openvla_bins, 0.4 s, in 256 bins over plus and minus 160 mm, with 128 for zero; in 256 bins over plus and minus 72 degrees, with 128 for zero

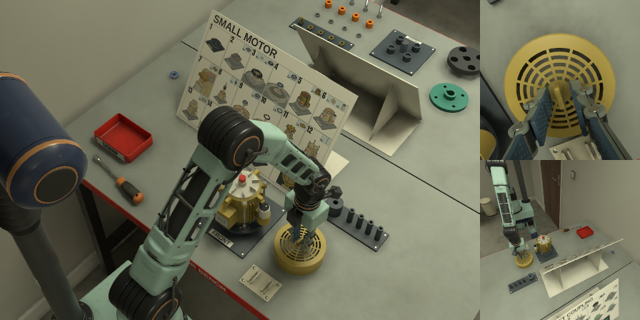R 158 208 1608, -1 62 79, 66 60 -46, 28. Base. Camera 1458, 1 -62 -78

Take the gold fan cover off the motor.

128 122 121 128 128 128 52 128 128 128
